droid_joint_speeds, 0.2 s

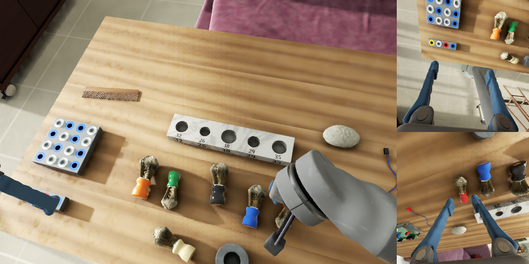R joints 75 79 -86 122 -139 96 -127, 438 -421 75, 16 -12 -98, 60 80 0, 46. L joints 95 27 -84 97 136 -120 84, 518 81 223, 0 0 -100, -46 -89 0, 124. Camera 298 -256 718, 48 0 -88, -18 -98 -10

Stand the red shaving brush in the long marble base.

[0.00, 0.00, 0.00, 0.00, 0.00, 0.00, 0.00, 0.63, 0.00, 0.00, 0.00, 0.00, 0.00, 0.00, 0.00, 0.00]
